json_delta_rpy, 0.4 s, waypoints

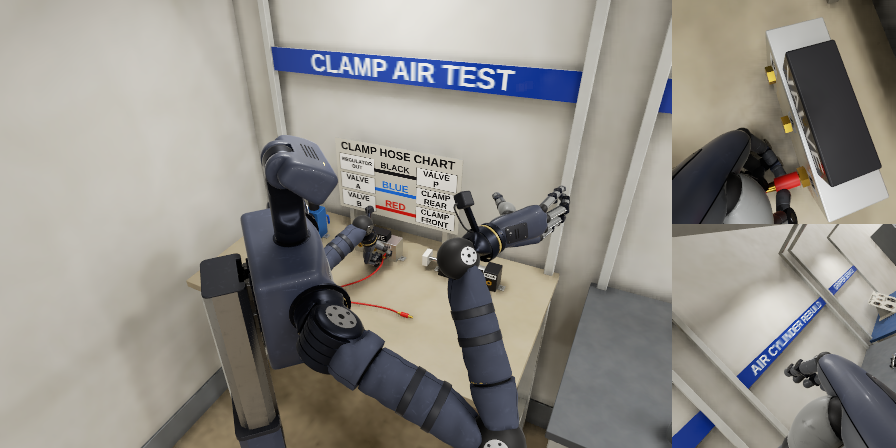R 500 -157 648, 59 81 -3, 79 -57 20, 96, tips 15 -12 123, 21 106 124, 4 106 125, -13 107 122, -28 104 102. L 443 515 29, 75 -16 -64, 50 -51 70, 1, tips 16 -35 105, 19 -57 108, 6 -45 63, -10 -43 56, -22 -42 51. Base. Camera -38 -874 1150, 17 82 -54, 96 -26 -8

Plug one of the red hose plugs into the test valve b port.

{"right": {"position": {"x": 0.8, "y": 1.7, "z": -0.1}, "rotation": {"roll": -0.1, "pitch": 0.0, "yaw": 0.0}}, "left": {"position": {"x": -2.3, "y": -2.3, "z": 0.3}, "rotation": {"roll": 0.9, "pitch": -1.4, "yaw": -1.2}, "grip": 0.00, "thumb": {"thumb_x": 2.3, "thumb_y": -9.4, "thumb_z": -5.9}, "index": {"index_x": 2.7, "index_y": 15.7, "index_z": -9.6}, "middle": {"middle_x": 0.0, "middle_y": 0.0, "middle_z": 0.1}, "ring": {"ring_x": -0.1, "ring_y": -0.3, "ring_z": -0.2}, "little": {"little_x": 0.4, "little_y": 0.0, "little_z": 0.0}}}
